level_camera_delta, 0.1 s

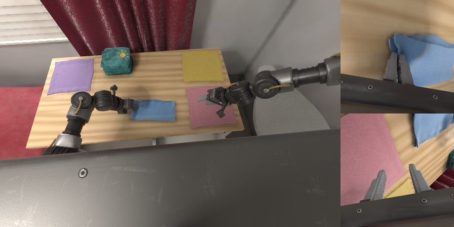R 170 656 359, -50 82 29, -85 -53 4, 46. L -198 747 367, 42 87 27, 91 -41 -7, 4. Base. Camera 1615, 0 91 40, 100 0 0

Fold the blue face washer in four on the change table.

R500500500 L503485500500500500496 B500500500
